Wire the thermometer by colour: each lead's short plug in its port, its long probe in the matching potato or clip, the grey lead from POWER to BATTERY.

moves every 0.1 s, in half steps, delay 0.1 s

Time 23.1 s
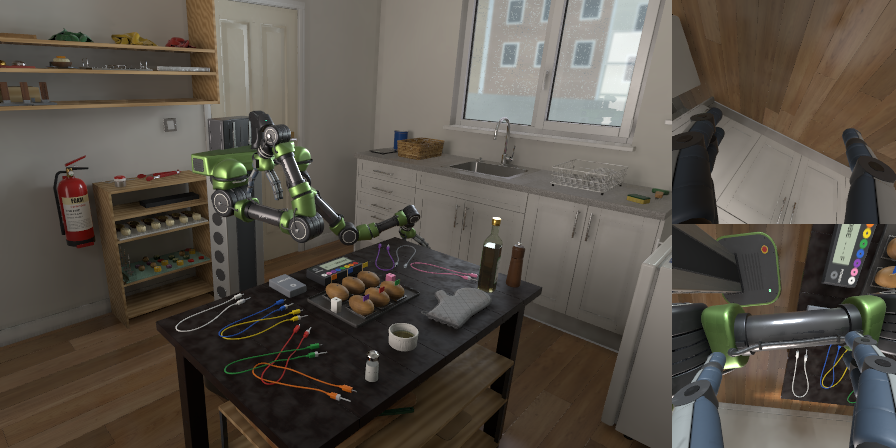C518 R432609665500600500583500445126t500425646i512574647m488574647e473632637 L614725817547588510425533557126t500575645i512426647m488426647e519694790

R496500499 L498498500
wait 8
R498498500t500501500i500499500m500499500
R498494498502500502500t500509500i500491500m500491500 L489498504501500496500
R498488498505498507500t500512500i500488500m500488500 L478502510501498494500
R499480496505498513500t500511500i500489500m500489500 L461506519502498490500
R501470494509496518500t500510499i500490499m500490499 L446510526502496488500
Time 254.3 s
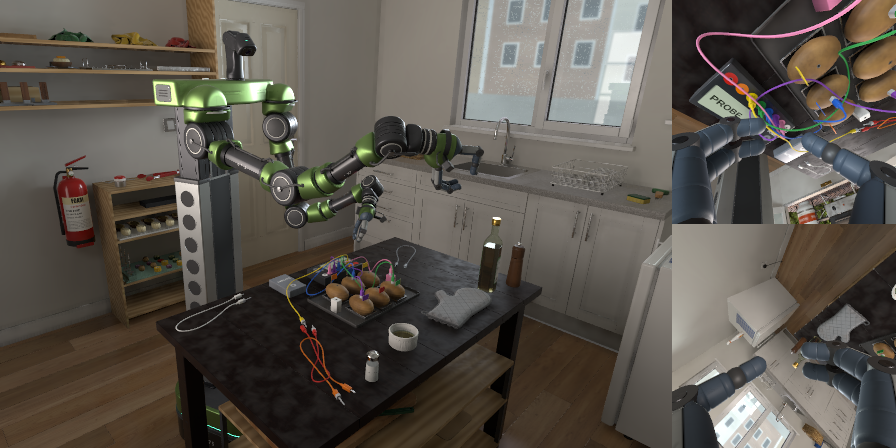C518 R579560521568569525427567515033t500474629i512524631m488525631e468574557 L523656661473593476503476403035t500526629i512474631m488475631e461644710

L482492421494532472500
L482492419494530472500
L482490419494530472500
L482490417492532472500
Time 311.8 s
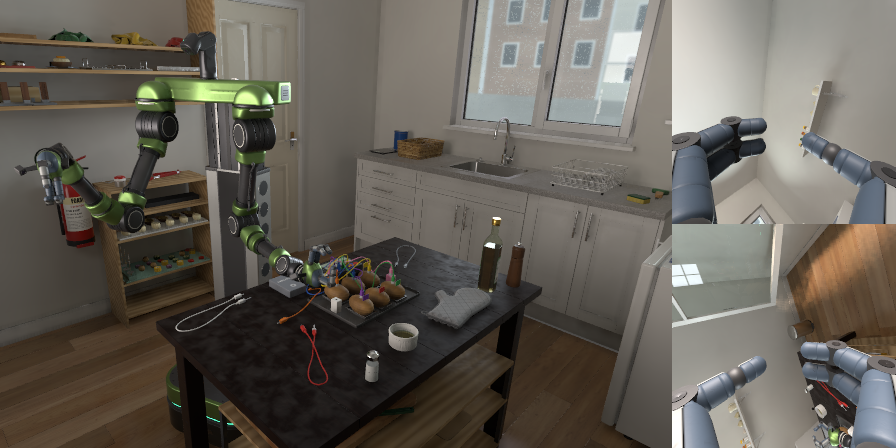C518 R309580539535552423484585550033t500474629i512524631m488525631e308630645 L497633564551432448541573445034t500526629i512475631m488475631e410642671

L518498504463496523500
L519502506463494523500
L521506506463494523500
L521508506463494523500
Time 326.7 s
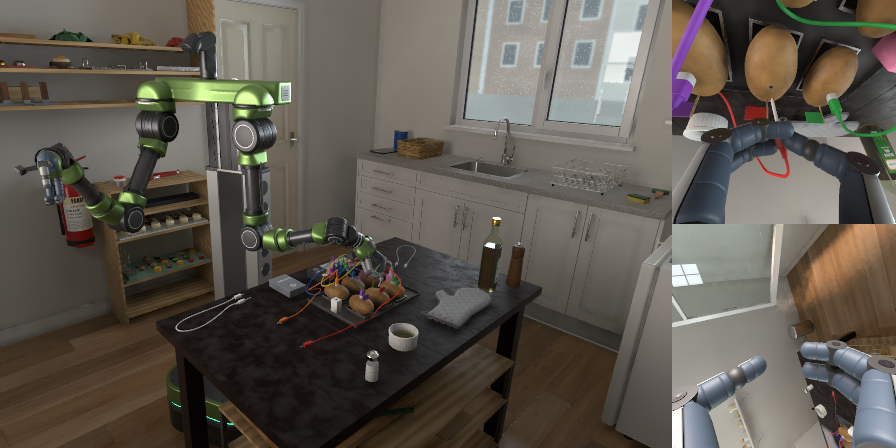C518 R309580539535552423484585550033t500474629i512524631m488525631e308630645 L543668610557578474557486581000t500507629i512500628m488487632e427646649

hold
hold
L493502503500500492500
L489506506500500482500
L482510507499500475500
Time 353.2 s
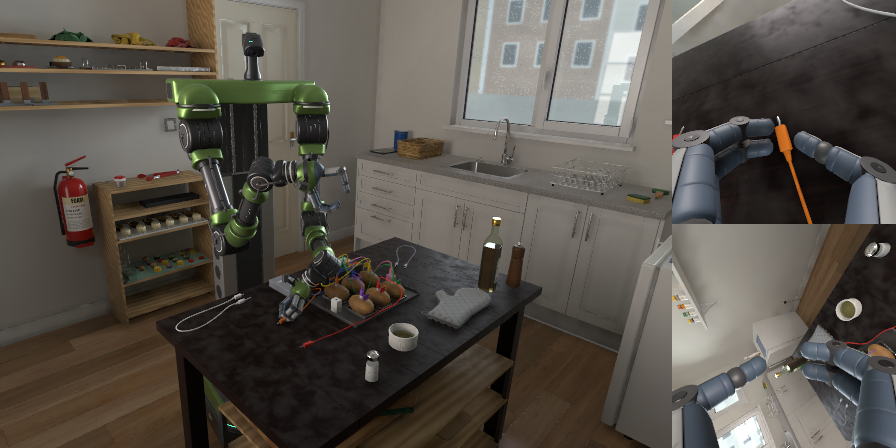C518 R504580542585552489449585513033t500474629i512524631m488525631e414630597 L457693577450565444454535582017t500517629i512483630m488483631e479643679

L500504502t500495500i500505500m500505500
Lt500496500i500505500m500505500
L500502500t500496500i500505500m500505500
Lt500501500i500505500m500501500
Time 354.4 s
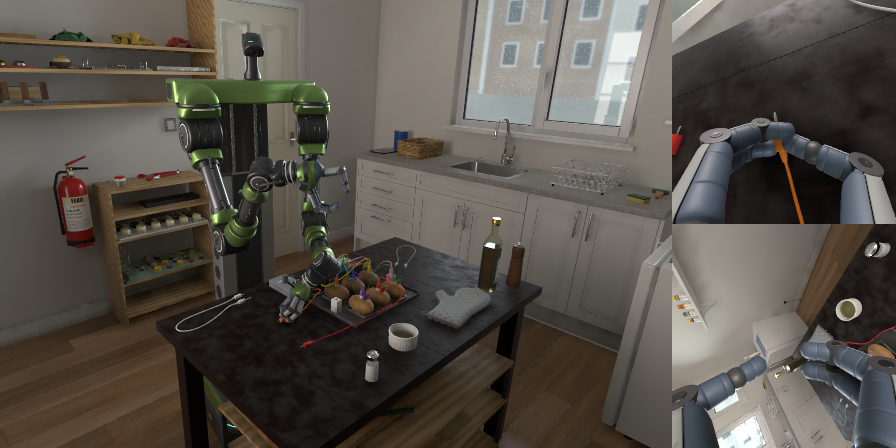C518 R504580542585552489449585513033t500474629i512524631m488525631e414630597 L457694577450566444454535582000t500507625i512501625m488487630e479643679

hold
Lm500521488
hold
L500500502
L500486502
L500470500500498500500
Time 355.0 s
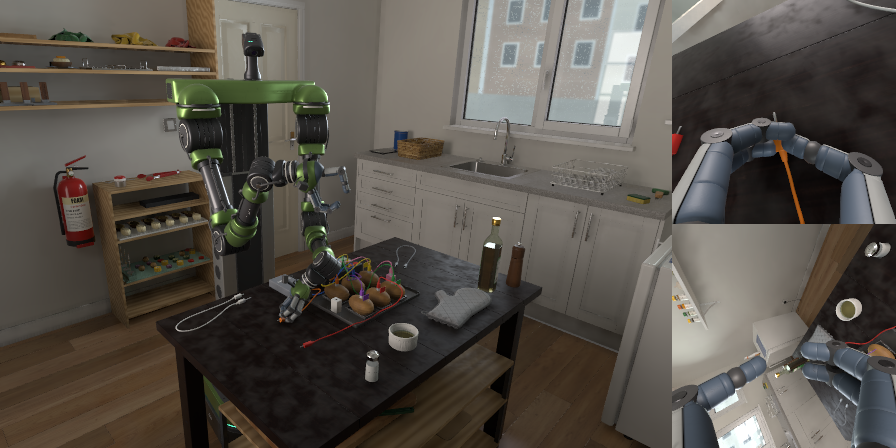C518 R504580542585552489449585513033t500474629i512524631m488525631e414630597 L457694577450566444454535582000t500506626i512501626m488487631e479643679

L500450500498498500500t500487491i500506496m500520487
L500434502498496500500t500490495i500503498m500518489
L503412505500486500500t500494498i500501500m500515491
L508396510502474502500t500497500i500499501m500513493
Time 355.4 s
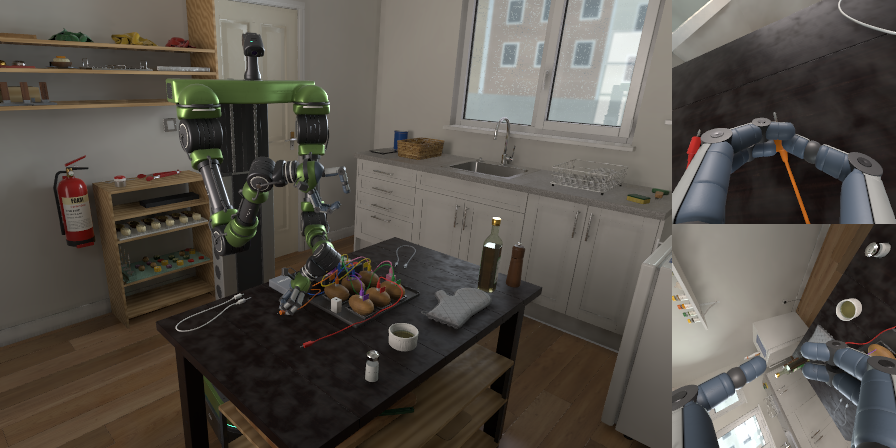C518 R504580542585552489449585513033t500474629i512524631m488525631e414630597 L457683577452566442451535580000t500507627i512501627m488488631e478644681

L517392516504466503500t500496499
L524398521505460505500t500493496i500502498m500514491
L529408526507458506500t500490494i500504497m500516489
L531418529509456508500t500489492i500505496m500518488
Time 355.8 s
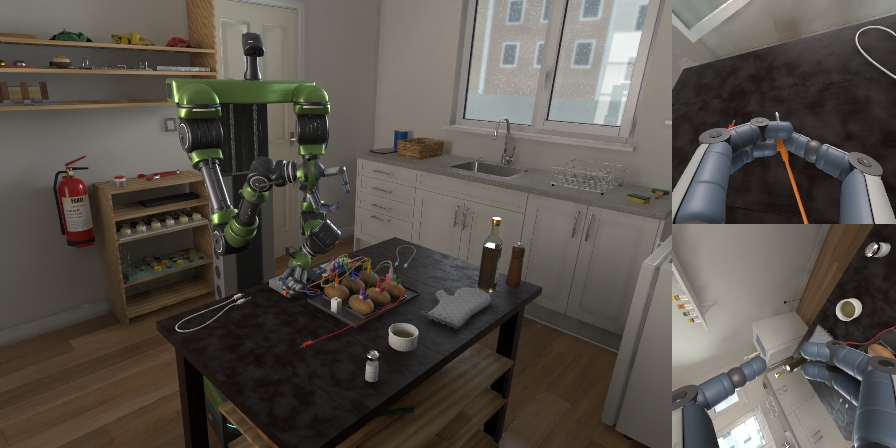C518 R504580542585552489449585513033t500474629i512524631m488525631e414630597 L461667579463566435436533569000t500508628i512500627m488488631e478645685

L532426531511458508500t500487491i500506495m500519487
L532434533512458511500t500490494i500504497m500517488
L534442536514458511500t500495498i500501500m500514491
L531450537516460511500
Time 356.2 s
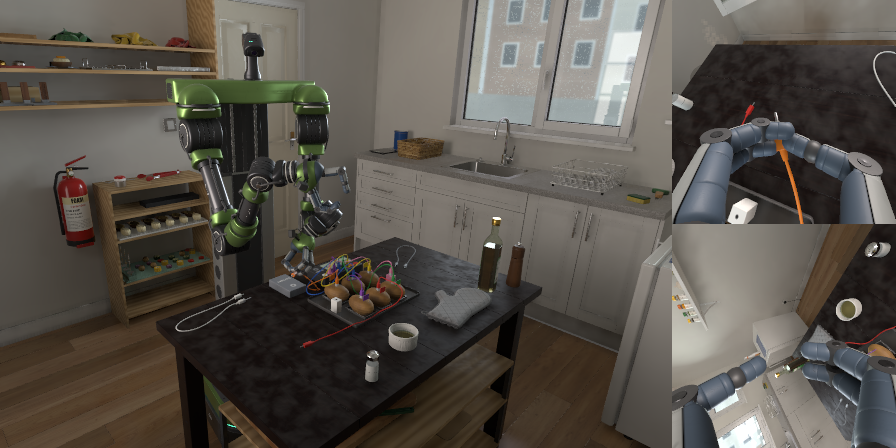C518 R504580542585552489449585513033t500474629i512524631m488525631e414630597 L468653585479570432416523550000t500507627i512500627m488488631e477646691

L531460537518460512500t500493496i500502498m500516489
L529468539520462512500t500490494i500504496m500517488
L531474539520462514500
L530480541521462515500t500495498i500501499m500514490
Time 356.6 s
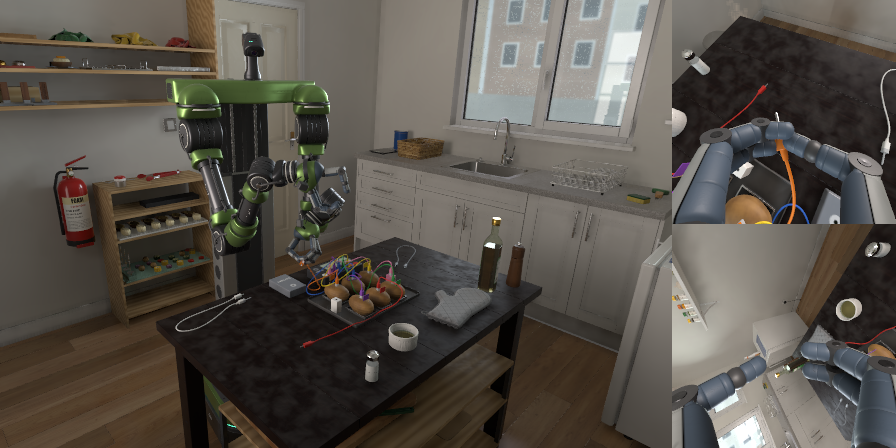C518 R504580542585552489449585513033t500474629i512524631m488525631e414630597 L473648591488576436407513533000t500507628i512500627m488488631e477646693

L530486545521462515500t500496499i500499500m500513491
L529488547521464515500
L531490549520464514500i500500499
L533490550519464516500
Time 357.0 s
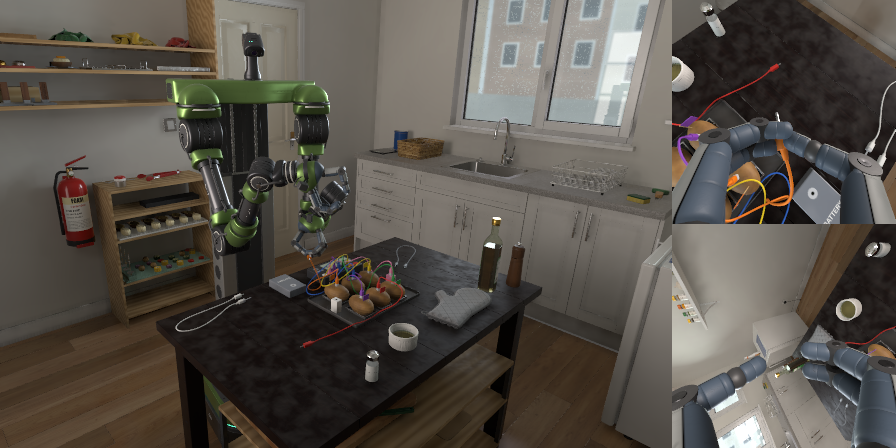C518 R504580542585552489449585513033t500474629i512524631m488525631e414630597 L478645599494583444401501512000t500508628i512499627m488488631e476646696

L532492552519462518500
L532492552521462519500
L532492552519464518500
L532492552518464520500
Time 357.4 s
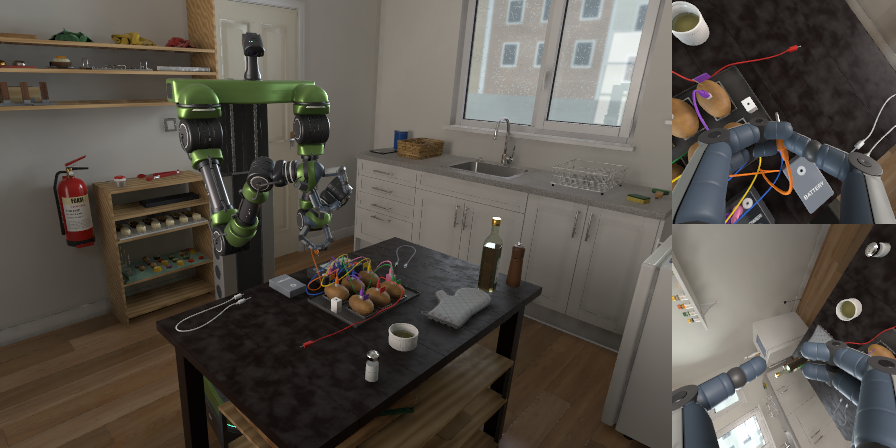C518 R504580542585552489449585513033t500474629i512524631m488525631e414630597 L484644608497588453401490489000t500508628i512499627m488488631e475646700

L531494549518464522500
L531494547518464522500
L529498547517466524500
L530498545517466524500
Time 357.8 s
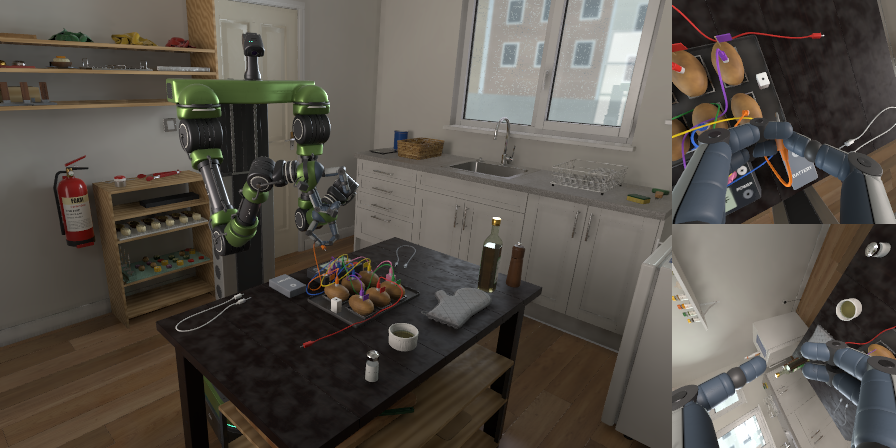C518 R504580542585552489449585513033t500474629i512524631m488525631e414630597 L490643616494592462408480466000t500508628i512499627m488488631e473646703

L530500545515466526500m500514490
L530500543515466526500
L528500544515466528500
L528500544515466528500
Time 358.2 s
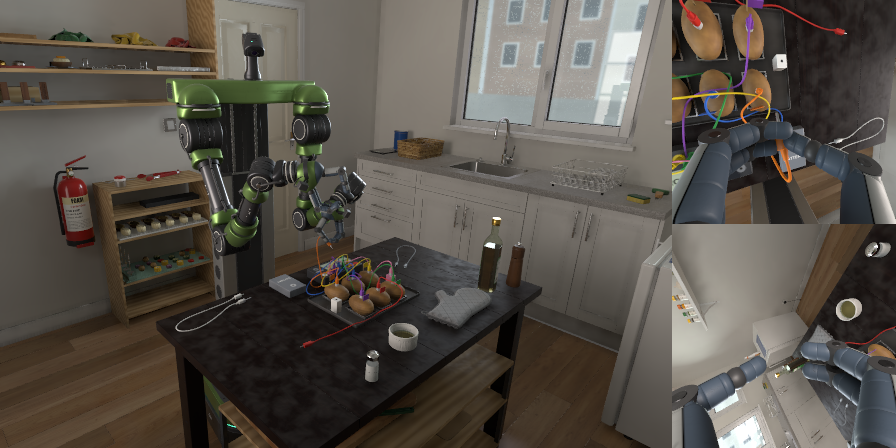C518 R504580542585552489449585513033t500474629i512524631m488525631e414630597 L495643624486594468421470446000t500508628i512499627m488488631e471646705

L528500544515466526500
L526500544513466525500
L526498544513466525500
L525498546511466527500
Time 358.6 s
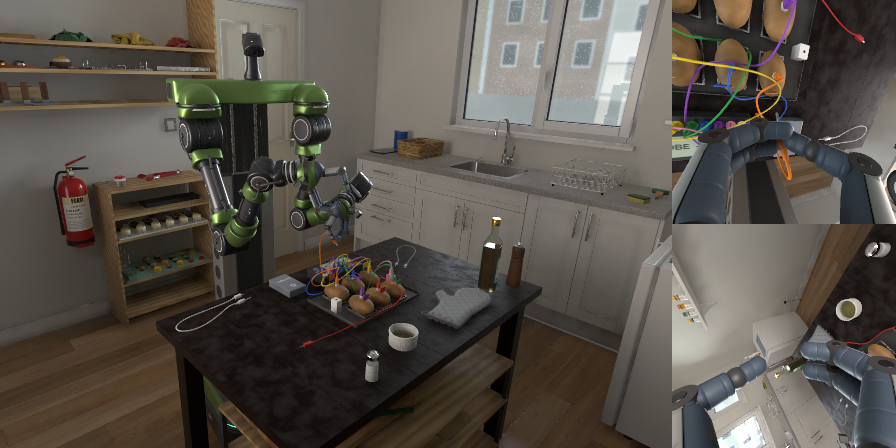C518 R504580542585552489449585513033t500474629i512524631m488525631e414630597 L499643632476593472440463429000t500508628i512499627m488488631e469646706

L525498546511464527500
L525500546511464525500
L525502546511464525500
L525502548510464522500
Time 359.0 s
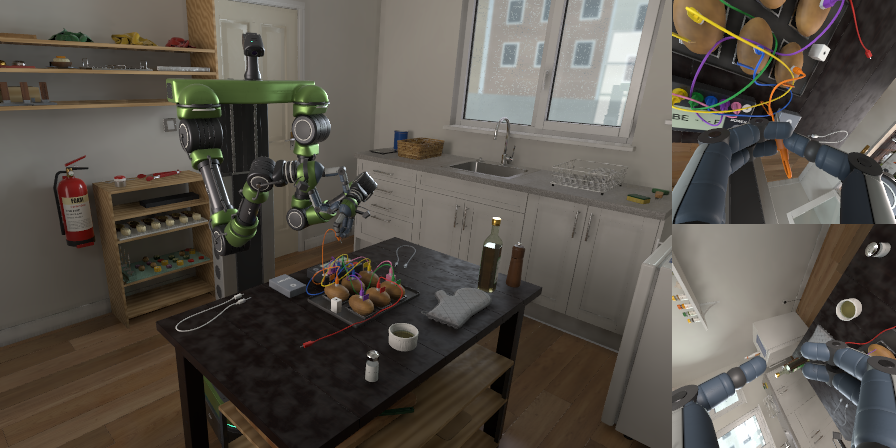C518 R504580542585552489449585513033t500474629i512524631m488525631e414630597 L504643640467590472463460416000t500508628i512499627m488488631e465645706

L523504548510462522500
L522506550510462520500t500496499m500514489
L522510550510460520500
L522512552509460518500
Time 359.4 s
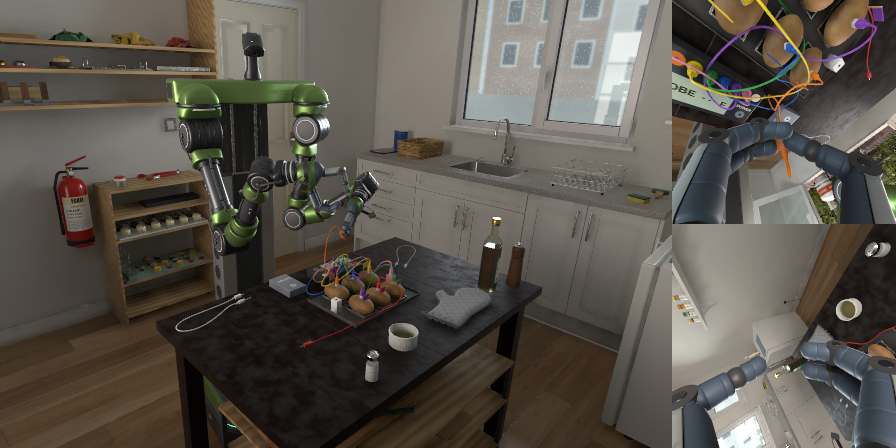C518 R504580542585552489449585513033t500474629i512524631m488525631e414630597 L508644648462587469489462408000t500508629i512499627m488488631e461645706

L522516553509460518500
L521518555509458516500
L521520555511458515500t500495498i500502499m500515488
L519522557512458513500t500493496i500503498m500517487
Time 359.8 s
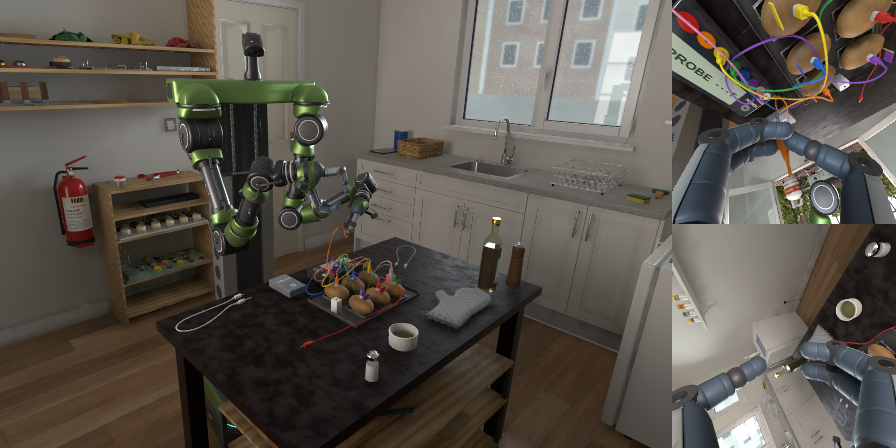C518 R504580542584552489449585513033t500474629i512524631m488525631e414630597 L512647657461584463517467407000t500508629i512499627m488488631e455644703

L518526559512458513500t500490495i500505497m500518486
L518530561512458513500t500488493i500506496m500519484
L520538561511460515500t500487492i500507495m500521483
L520550561509462516500t500485490i500508494m500522481
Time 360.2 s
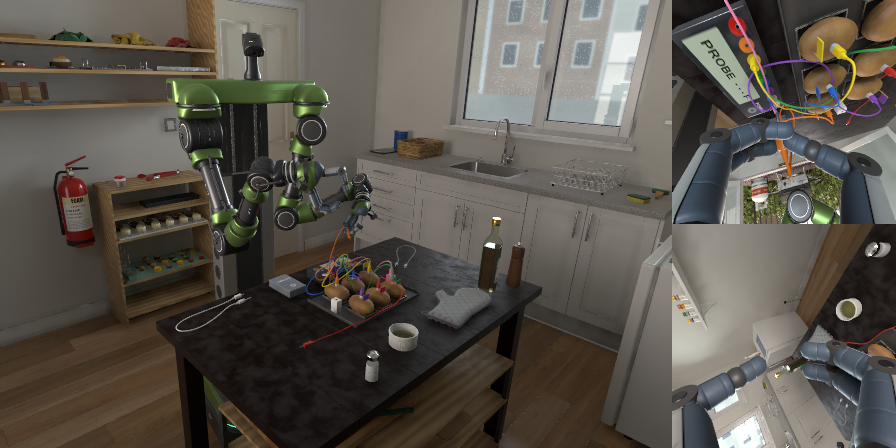C518 R504580542585552489449585513033t500474629i512524631m488525631e414630597 L516652667464584458543475413000t500508628i512501627m488488631e449643699

L516574552506472522500
L512596539501482523500t500484490i500509494m500524481
L506600522500496518500
L502586509500504510500
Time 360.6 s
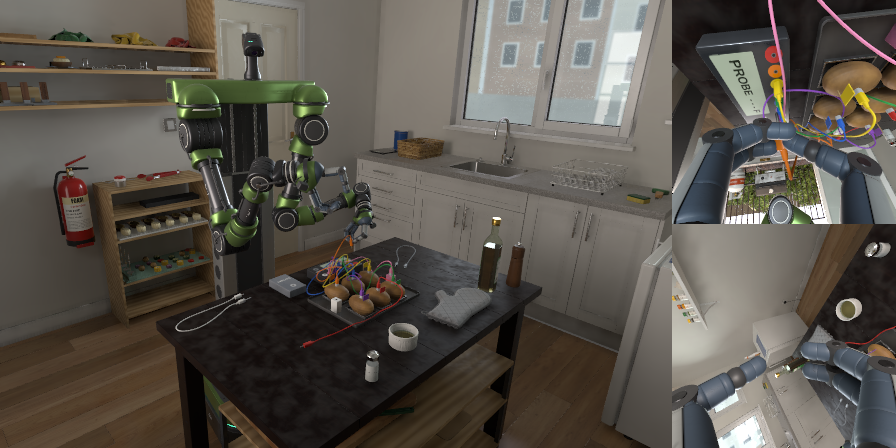C518 R504580542584552489449585513033t500474629i512524631m488525631e414630597 L518665675460580454559484421000t500507628i512502626m488488631e449642694

L500554502
L500526502500504500500
L500506502500502500500t500488494i500505496m500522483
Lt500491497i500503498m500520485
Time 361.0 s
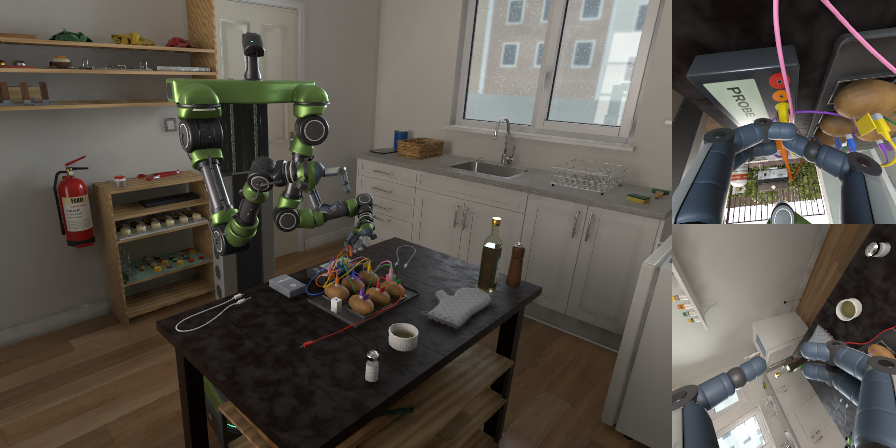C518 R504580542584552489449585513033t500474629i512524631m488525631e414630597 L519674676457578455557486419000t500507628i512503626m488488631e450642694

Lt500495500i500500499m500518487
L498500502t500496499i500499500m500516488
L502508502t500496499
L507516506
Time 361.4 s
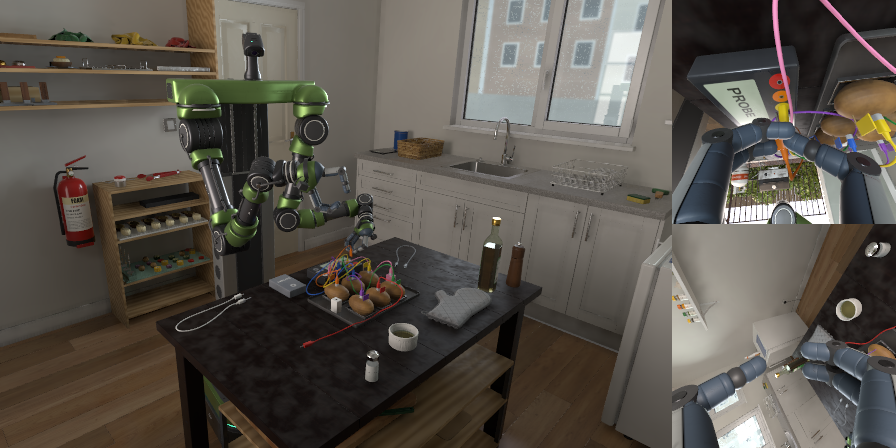C518 R504580542584552489449585513033t500474629i512524631m488525631e414630597 L519675676456578455557486419000t500508629i512501627m488488631e450642694

L511522506
L511522506
L507516506
hold
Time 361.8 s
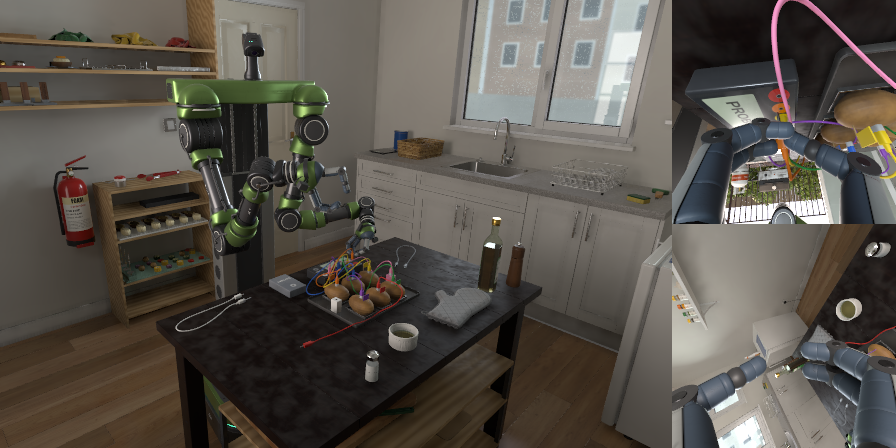C518 R504580542584552489449585513033t500474629i512524631m488525631e414630597 L520678677456578455557486419000t500508630i512501628m488488631e451643694

hold
Lt500490493m500512495
hold
hold
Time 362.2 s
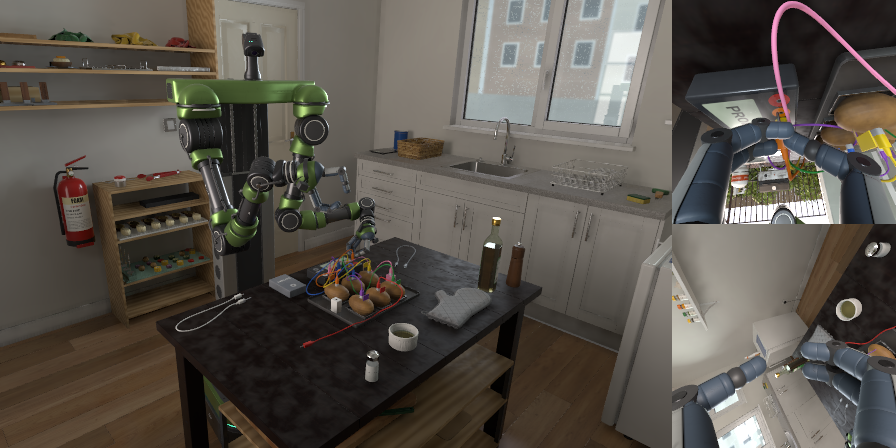C518 R504580542584552489449585513033t500474629i512524631m488525631e414630597 L521679677456578455557486419000t500508629i512500628m488488632e452643695

hold
L495500493493500503500
L491500484489500504500
L489502483489500504500
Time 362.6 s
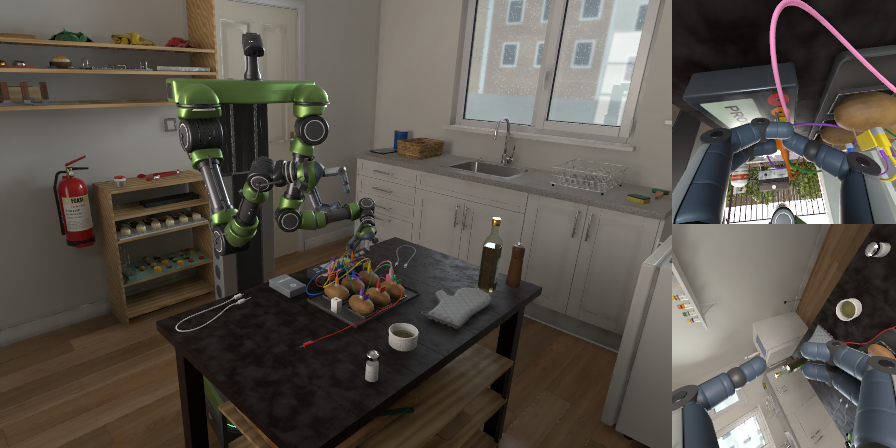C518 R504580542584552489449585513033t500474629i512524631m488525631e414630597 L520679676456577454557485419000t500507629i512500627m488488632e452643695

L490504490
L493506494
L495506497
L494506499
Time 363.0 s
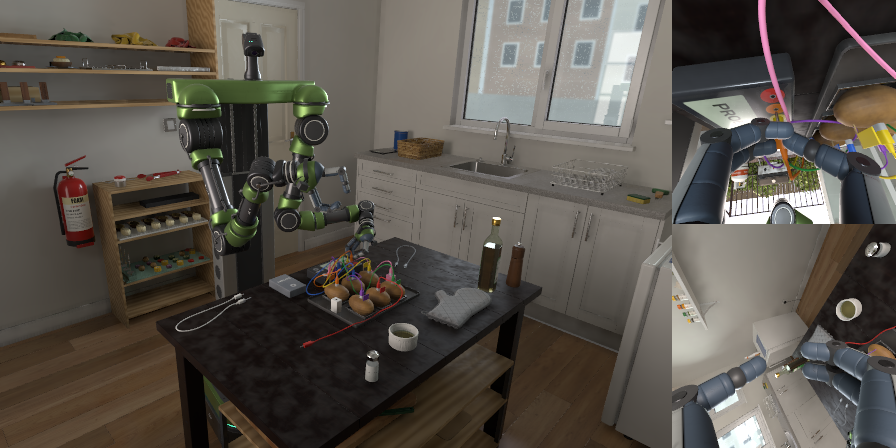C518 R504580542584552489449585513033t500474629i512524631m488525631e414630597 L519680674455575451557482420000t500507629i512500627m488488632e451643694

L496506499
L498506502
L501506504
L502508509
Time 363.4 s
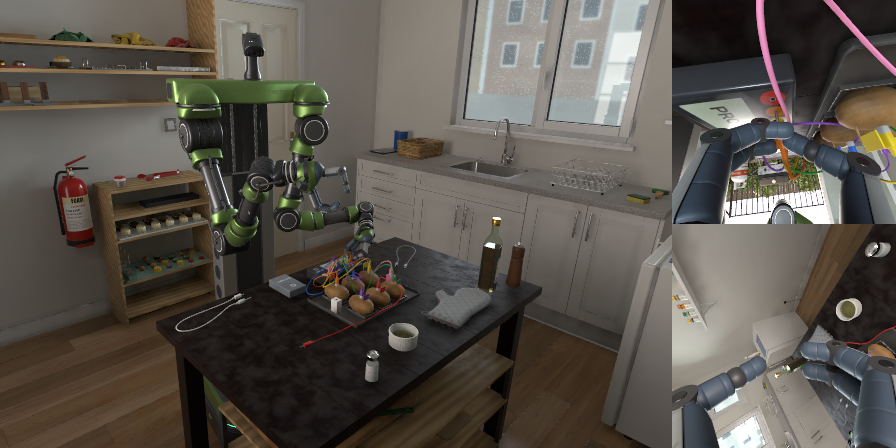C518 R504580542584552489449585513033t500474629i512524631m488525631e414630597 L519681674455575451557482420000t500507628i512500627m488488632e450643694

L504508511t500491494i500502499
Lt500489492i500504498m500515492
Lt500487490i500505497m500516491
Lt500485489i500506496m500518490
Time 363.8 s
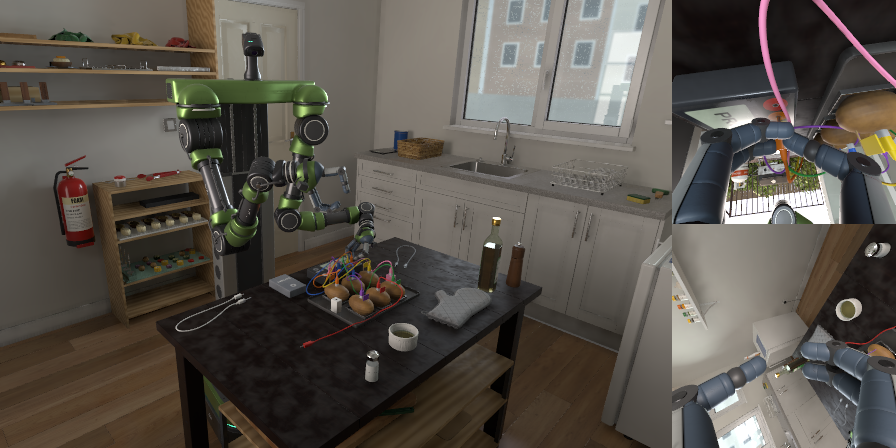C518 R504580542585552489449585513033t500474629i512524631m488525631e414630597 L519682675455575451557482420000t500507628i512501627m488488632e451643694

Lt500483487i500507495m500519489
Lt500482485i500508494m500521487
Li500508494
hold
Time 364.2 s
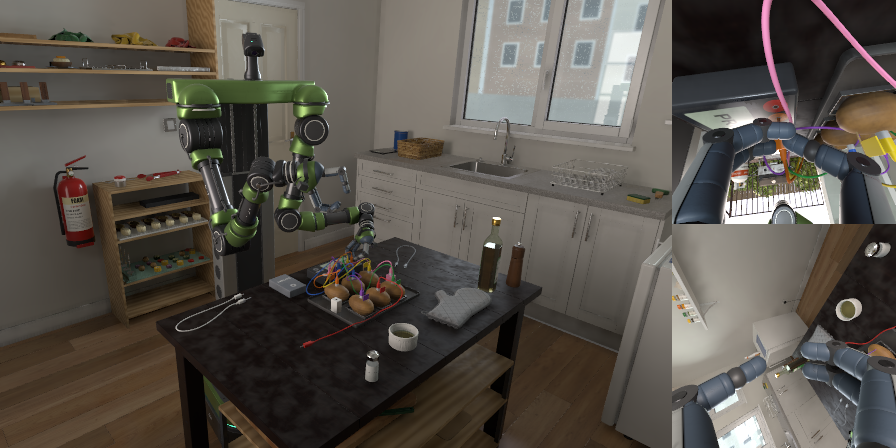C518 R504580542584552489449585513033t500474629i512524631m488525631e414630597 L519682675455575451557482420000t500507628i512502627m488487632e451643694

hold
hold
hold
L499506504t500481485i500508494
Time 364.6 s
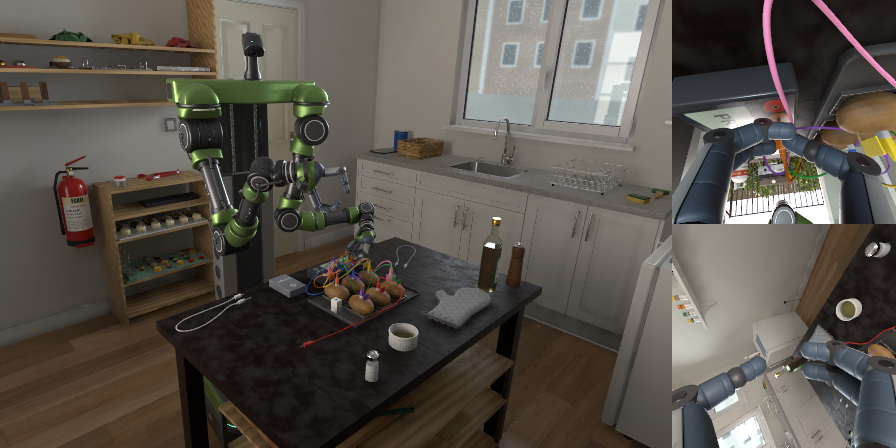C518 R504580542584552489449585513033t500474629i512524631m488525631e414630597 L519682675455575451557482420000t500507628i512502627m488487632e451643694

L499512504t500481484m500522487
L499520504
L498526502
L498528502
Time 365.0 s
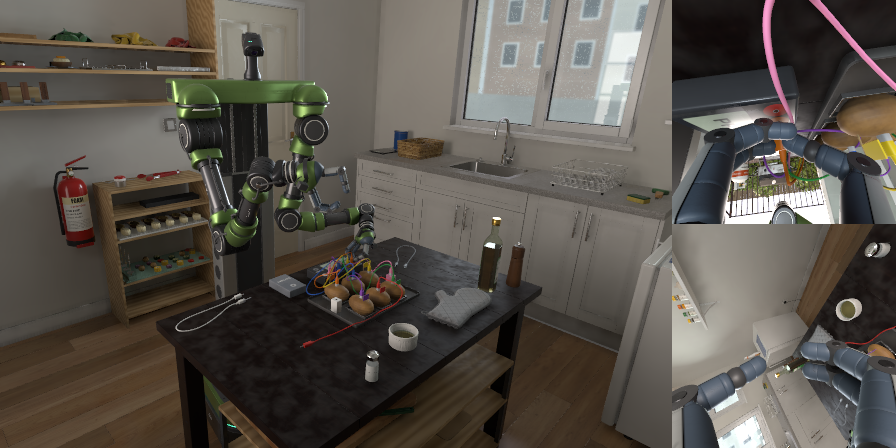C518 R504580542585552489449585513033t500474629i512524631m488525631e414630597 L519683675455575451557482420000t500507628i512503626m488487632e451643694

L498526502
hold
L500524502
L500522502
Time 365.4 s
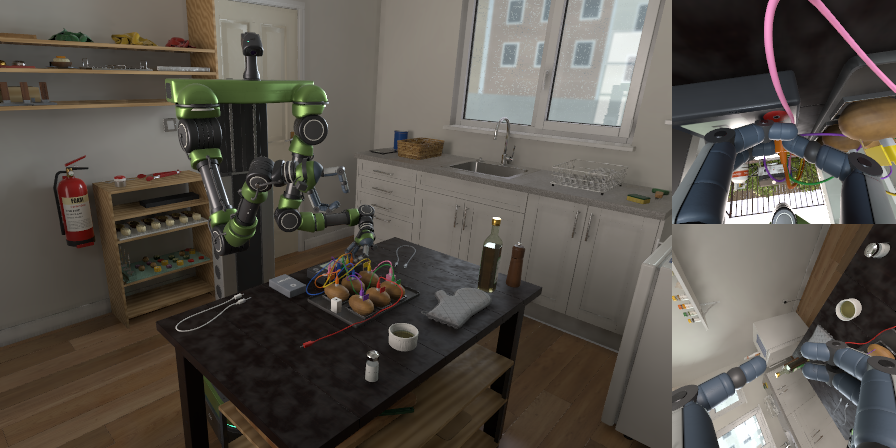C518 R504580542585552489449585513033t500474629i512524631m488525631e414630597 L519685675455575451557482420000t500507627i512503626m488488631e452643694

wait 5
L500522500
hold
hold
hold
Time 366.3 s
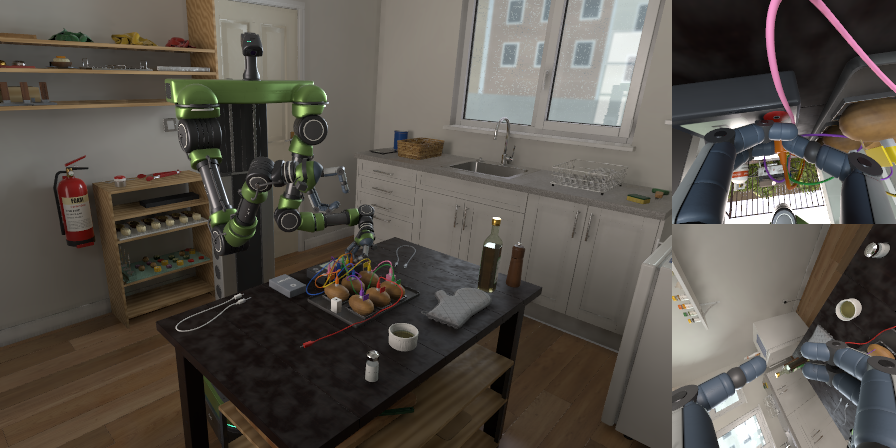C518 R504580542585552489449585513033t500474629i512524631m488525631e414630597 L519685675455575451557482420000t500507627i512504625m488487631e452643694

hold
hold
hold
hold
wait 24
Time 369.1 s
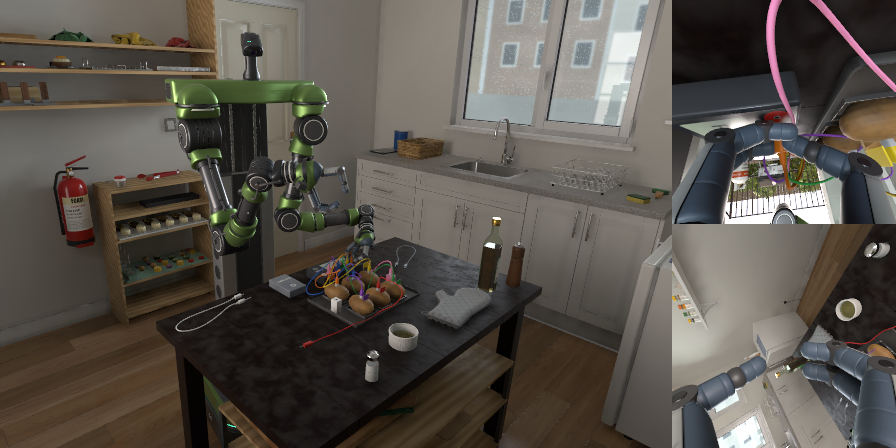C518 R504580542585552489449585513033t500474629i512524631m488525631e414630597 L519685675455575451557482420000t500507626i512504625m488487631e452643694

hold
hold
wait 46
L500510500
L500500502t500482486m500521488
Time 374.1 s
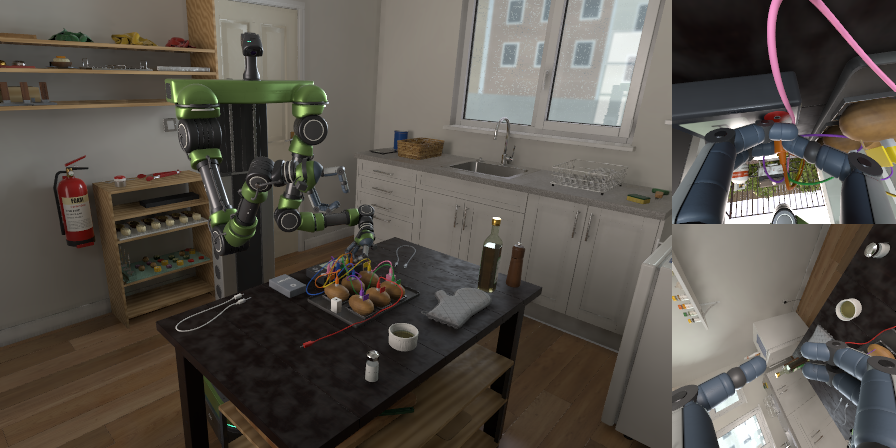C518 R504580542585552489449585513033t500474629i512524631m488525631e414630597 L519685675455575451557482420000t500507626i512504625m488487631e452643694

L500498502t500488492i500500499m500516492
Lt500501499i500488503m500504497
Lt500511502i500481504m500496499
Lt500513503i500481504m500495499
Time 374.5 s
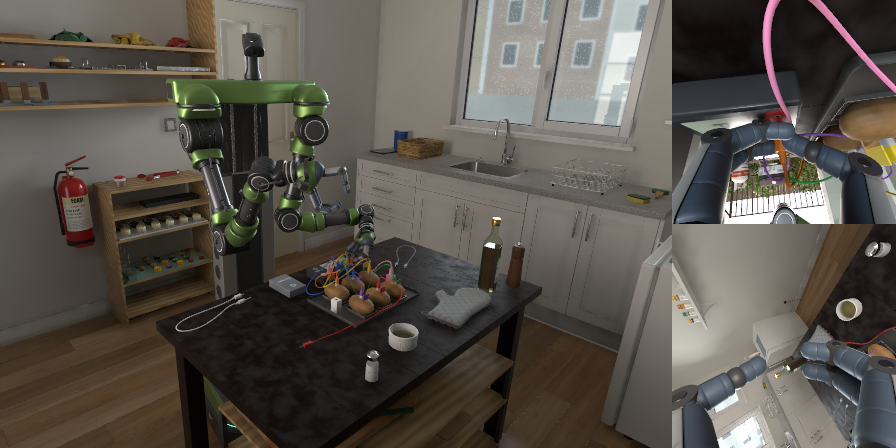C518 R505580542584552489449585513033t500474629i512524631m488525631e414630597 L519684675455575451557483420000t500508627i512499626m488487631e451643694

Lt500513503i500484504m500494499
Lt500506502i500486504
Lt500501500i500488503m500499500
L500500502t500503500i500484503m500496500
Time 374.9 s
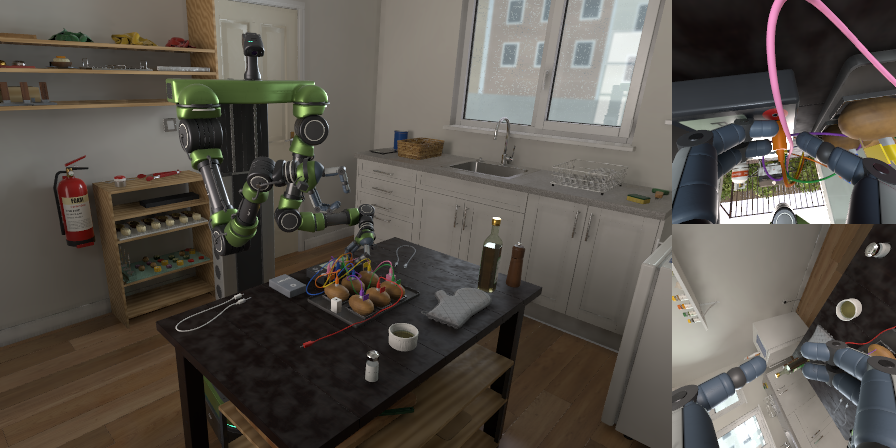C518 R504580542584552489449585513033t500474629i512524631m488525631e414630597 L519684675455575451557483420020t500521630i512486628m488481630e451643694

L501490506499498496500t500506500i500480503m500494501
L506476511500496492500i500480503
L509458516500494488500i500485502
L514440521499492484500i500500501
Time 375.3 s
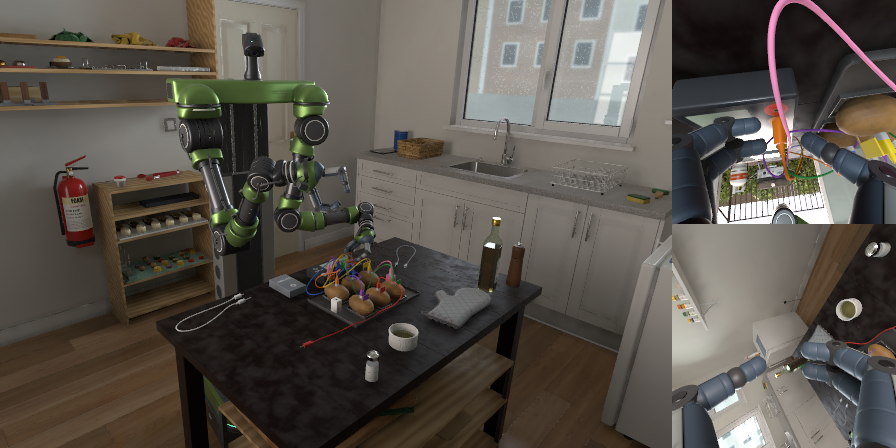C518 R504580542584552489449585513033t500474629i512524631m488525631e414630597 L520682676458576451558481421037t500526630i512467631m488476631e451643694

L517416528501490478500i500508500
L520396533502488470500i500510500
L521388527504492462500i500507499
L523394519505498458500
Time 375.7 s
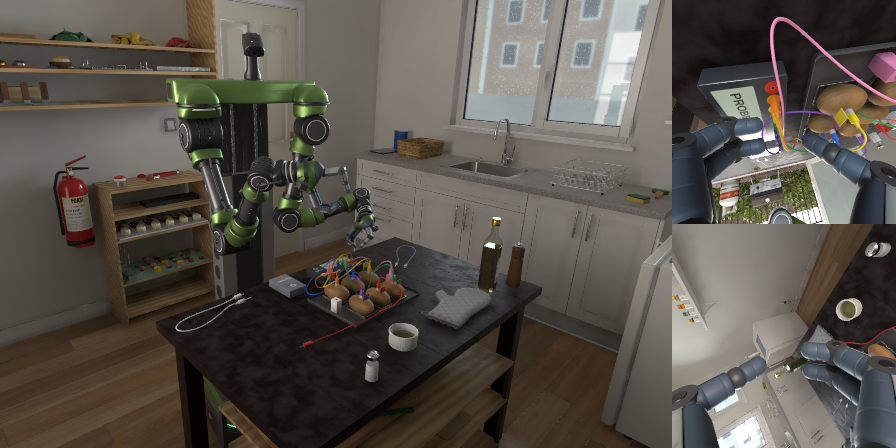C518 R504580542584552489449585513033t500474629i512524631m488525631e414630597 L524667681473582449559473424036t500526630i512473631m488475631e450642691

L522412504503508458500
L520432492502518460500
L518454481501526464500
L514470472501530465500
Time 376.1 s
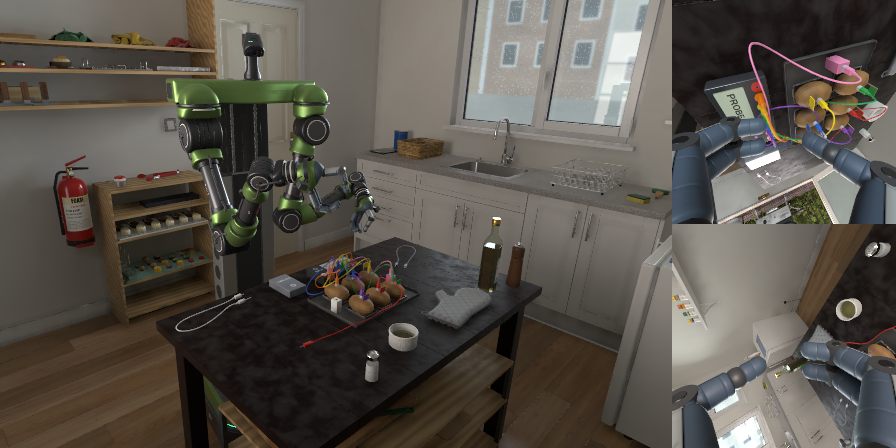C518 R504580542585552489449585513033t500474629i512524631m488525631e414630597 L528652681492588453547461420035t500526630i512475631m488475631e451642690

L511482466501534467500
L508490461502536470500
L507496458504536472500
L505498456504536472500
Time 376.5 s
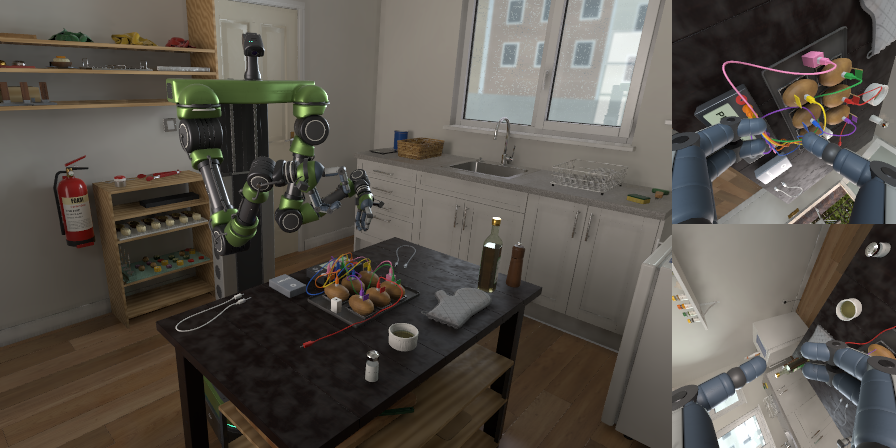C518 R504580542584552489449585513033t500474629i512524631m488525631e414630597 L531649674500590455518456412035t500526630i512475631m488475631e452643695

L505500456504536472500
L503502456504536472500
L501504455506536471500
L499504455506536471500
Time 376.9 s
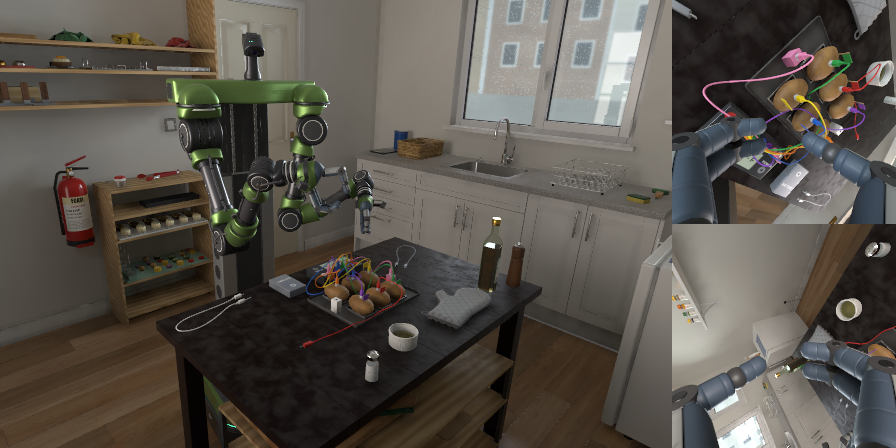C518 R504580542584552489449585513033t500474629i512524631m488525631e414630597 L532649667505590457494458410035t500526630i512475631m488475631e453643698

L499502455506538471500
L500502453504538472500
L500504451504538472500
L498506451504536472500
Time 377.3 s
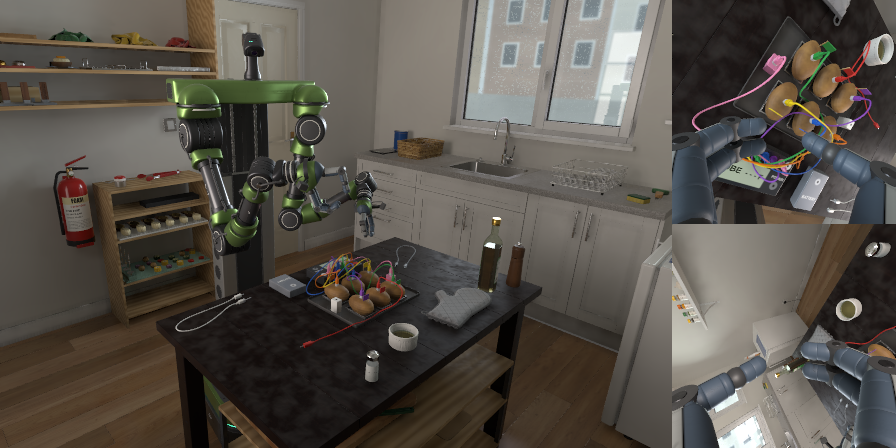C518 R504580542584552489449585513033t500474629i512524631m488525631e414630597 L532650659511591459467465413035t500526630i512475631m488475631e454644701

L496506448502536472500
L496506448502536472500
L497506446502538472500
L495508444500538471500
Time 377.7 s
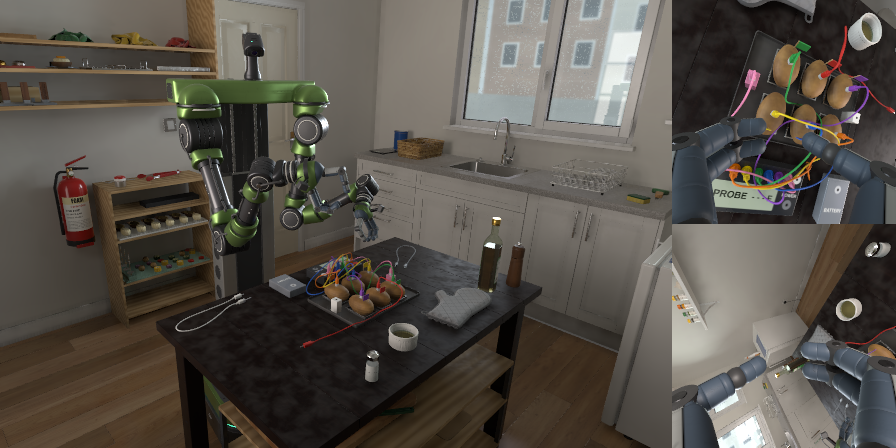C518 R504580542584552489449585513033t500474629i512524631m488525631e414630597 L532651648518589458440476424035t500526630i512475631m488475631e458644705

L493508443499538473500
L492508441499538473500
L490508439497538473500
L491508437497540475500
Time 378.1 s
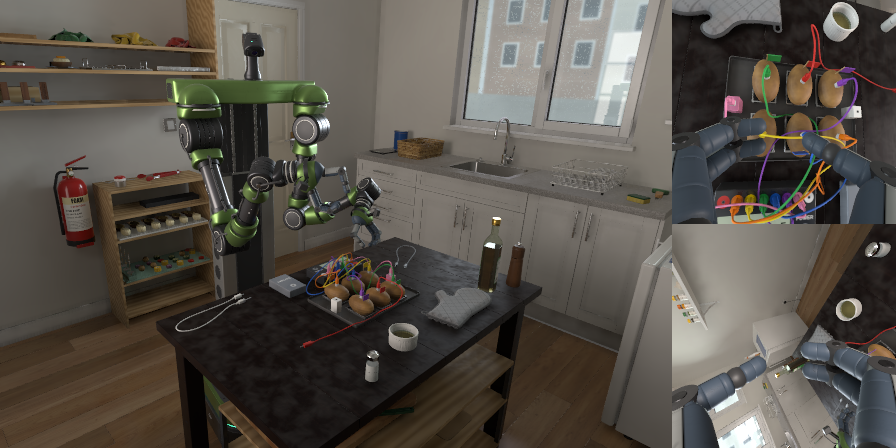C518 R504580542584552489449585513033t500474629i512524631m488525631e414630597 L532653639522586454423486438035t500526630i512475631m488475631e461645706

L489508436495540474500
L487506434495540474500
L483506433495540474500
L482506431495540476500
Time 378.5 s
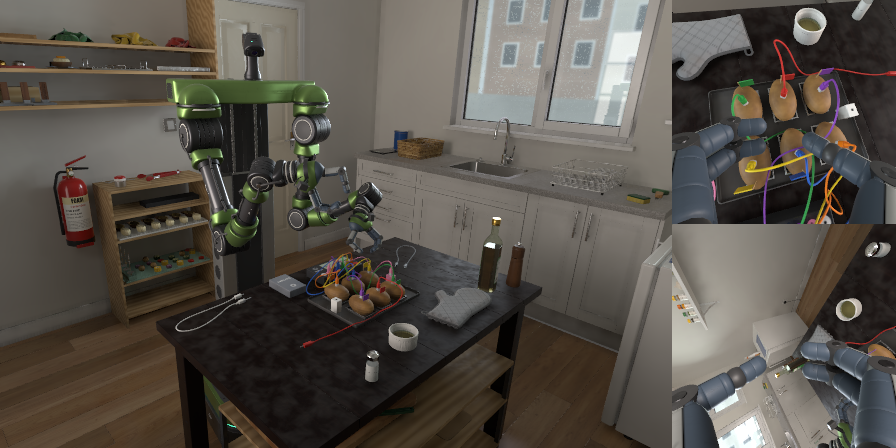C518 R504580542584552489449585513033t500474629i512524631m488525631e414630597 L530654625523581446408500461035t500526630i512475631m488475631e467646705

L480506430493540476500
L478504428492540478500
L476504428492540478500
L475504425492540478500
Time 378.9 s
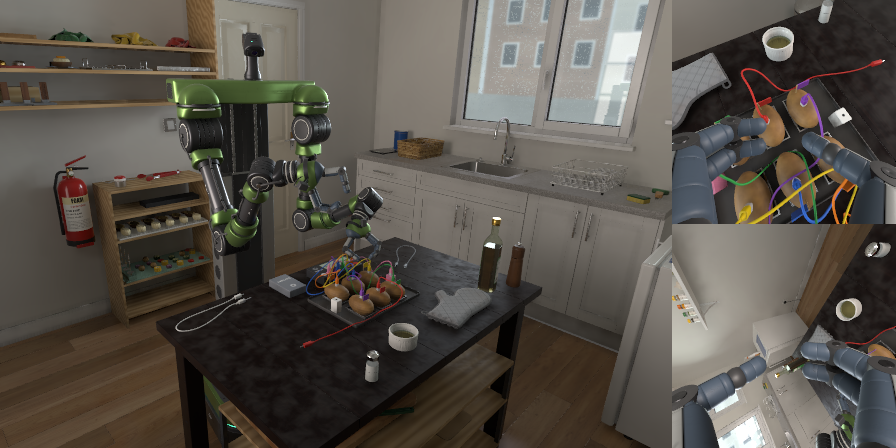C518 R504580542584552489449585513033t500474629i512524631m488525631e414630597 L527655614521576438402511481035t500526630i512475631m488475631e472646703

L471504425490540480500
L469502422490540480500
L465504423490542481500
L463504421490542481500
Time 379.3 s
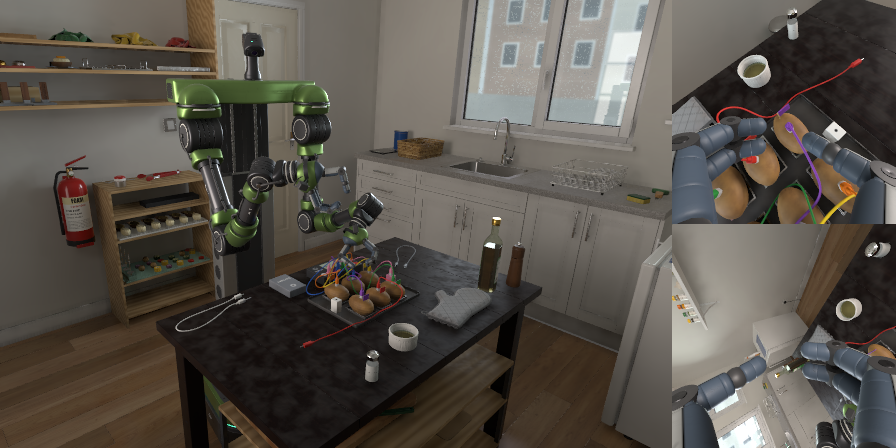C518 R504580542584552489449585513033t500474629i512524631m488525631e414630597 L522656600514570430403524504035t500526630i512475631m488475631e477646698

L459506422489542483500
L455506421489542483500
L451506420489544485500
L449508420489544485500
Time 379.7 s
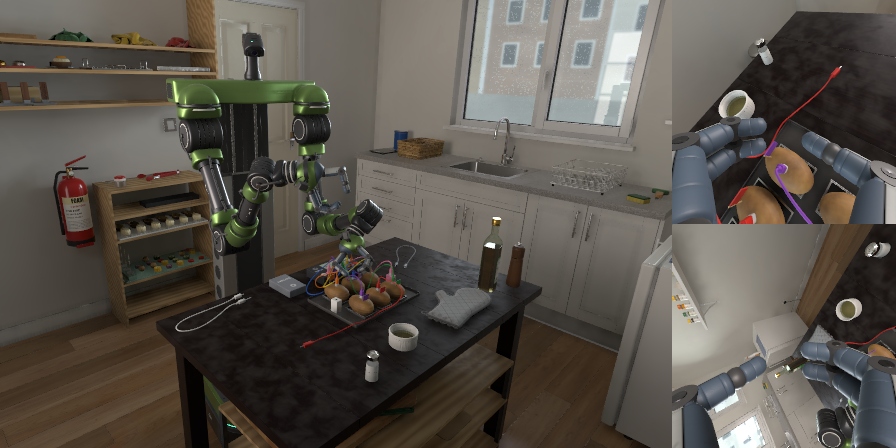C518 R504580542584552489449585513033t500474629i512524631m488525631e414630597 L515657586502565424410535527035t500526630i512475631m488475631e482645691

L445510419488544487500
L441512420490544488500
L439514422492544490500
L434518423491544492500
